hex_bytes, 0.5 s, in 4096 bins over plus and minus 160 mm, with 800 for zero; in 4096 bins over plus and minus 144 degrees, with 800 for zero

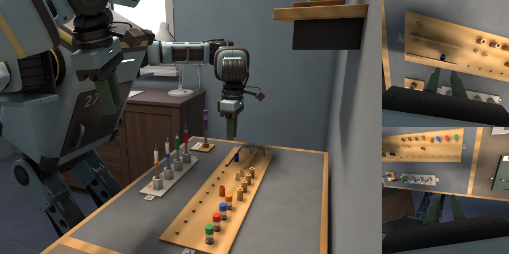R -160 132 593, 10 97 22, -16 24 -96, 26. L 126 318 929, -1 100 0, -40 0 -92, 26. Base. Camera 414, -1 30 96, 100 2 0

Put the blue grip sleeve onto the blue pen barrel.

800800800800800800C3489F77F9EE800800800C35800800800
